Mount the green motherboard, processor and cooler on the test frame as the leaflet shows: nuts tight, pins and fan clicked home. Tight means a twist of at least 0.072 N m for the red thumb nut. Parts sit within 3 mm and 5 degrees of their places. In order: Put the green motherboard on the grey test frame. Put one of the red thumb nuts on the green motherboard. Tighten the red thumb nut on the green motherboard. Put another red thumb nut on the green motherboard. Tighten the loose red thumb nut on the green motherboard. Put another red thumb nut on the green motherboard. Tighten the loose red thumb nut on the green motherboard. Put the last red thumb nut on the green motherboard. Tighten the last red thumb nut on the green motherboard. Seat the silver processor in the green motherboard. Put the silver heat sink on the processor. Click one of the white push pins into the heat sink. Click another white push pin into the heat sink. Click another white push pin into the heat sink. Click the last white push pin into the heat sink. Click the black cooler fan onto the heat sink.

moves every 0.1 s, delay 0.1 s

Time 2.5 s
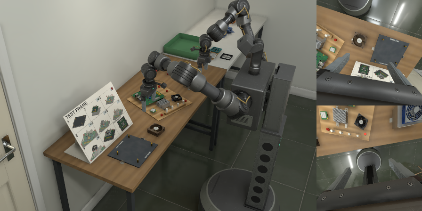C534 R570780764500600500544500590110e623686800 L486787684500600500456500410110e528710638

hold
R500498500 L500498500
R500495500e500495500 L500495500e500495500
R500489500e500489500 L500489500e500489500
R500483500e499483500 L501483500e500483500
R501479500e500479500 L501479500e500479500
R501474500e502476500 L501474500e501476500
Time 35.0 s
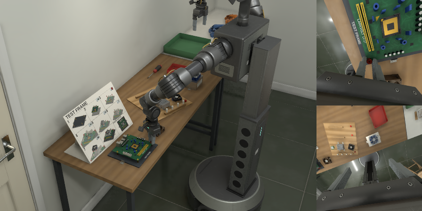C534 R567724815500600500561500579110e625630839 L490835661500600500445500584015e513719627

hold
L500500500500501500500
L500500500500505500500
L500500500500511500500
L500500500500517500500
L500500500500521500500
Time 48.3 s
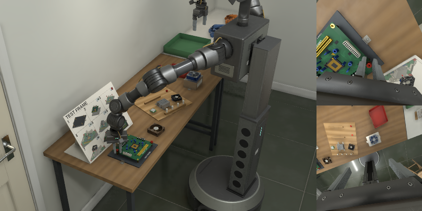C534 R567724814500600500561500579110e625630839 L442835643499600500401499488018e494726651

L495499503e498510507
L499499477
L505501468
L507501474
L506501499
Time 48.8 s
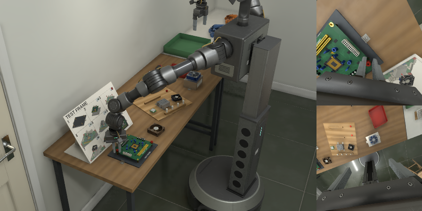C534 R567724815500600500561500579110e626630839 L442834640500600500401500488017e493729653

L502500524
L496498534
L493498527500500500500
L495498503
L499499476
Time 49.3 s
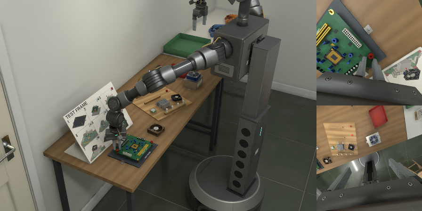C534 R567724815500600500561500579110e625630839 L441834648500600500401500488017e493728653

L505501467
L507501474
L506501498
L501500524
L496498534
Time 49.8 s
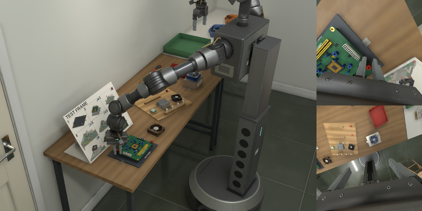C534 R567724814500600500561500579110e625630839 L443835640500600500401500488018e495728650

L493498527
L495498503
L499499476
L505501467
L507501475
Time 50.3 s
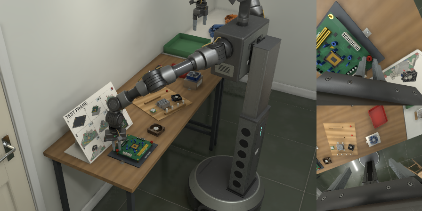C534 R567724816500600500561500579110e626630839 L442834641500600500401500488018e494730652

L506501498
L502500524
L496498533
L493498526
L495498502
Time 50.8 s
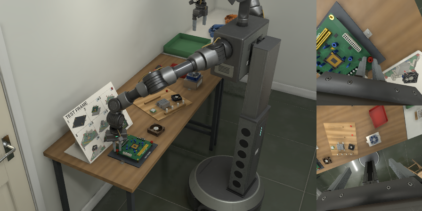C534 R566724815500600500561500579110e625630839 L442835646500600500401500488017e494728651

L499499477
L505501467
L508501474
L506501498
L501500525
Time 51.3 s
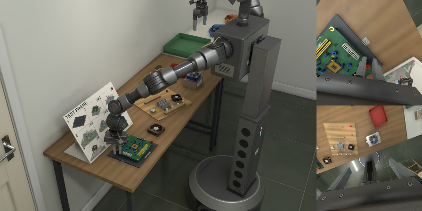C534 R567724814500600500561500579110e625630839 L443835639500600500401500488017e495729650

L496499533
L494498527
L496498502
L499499477
L504501466
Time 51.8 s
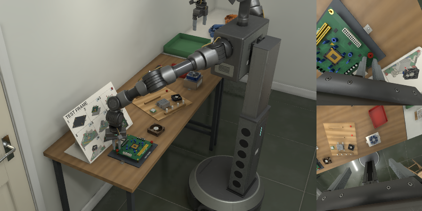C534 R567724816500600500561500579110e625630839 L441834646500600500401500488018e493729653

L506501476
L505501498
L501500525e497492500
L496498533
L494498526
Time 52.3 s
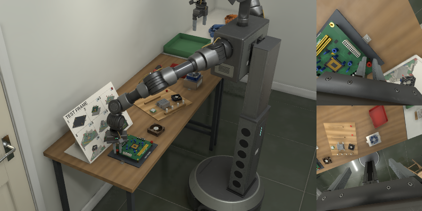C534 R567724814500600500561500579110e625630839 L442835643499600500401499488018e495729650

L496498502
L499499476
L504500466
L507501473
L506501492
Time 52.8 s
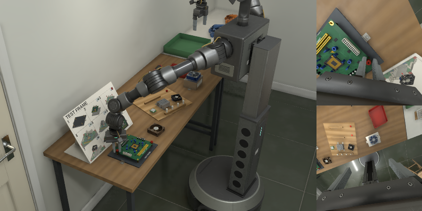C534 R567724815500600500561500579110e625630839 L442834639500600500401500488017e494729651

L503501511
L499499517
L496499515
L495500514
L495500514
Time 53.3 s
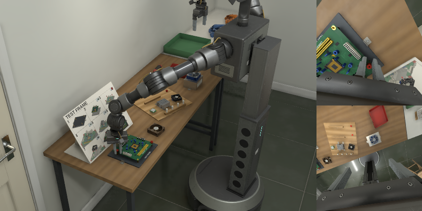C534 R567724814500600500560500580110e625630839 L443835639500600498401500486017e495729651

R501501504 L495500514
hold
hold
L495500514503502500490
L500499502
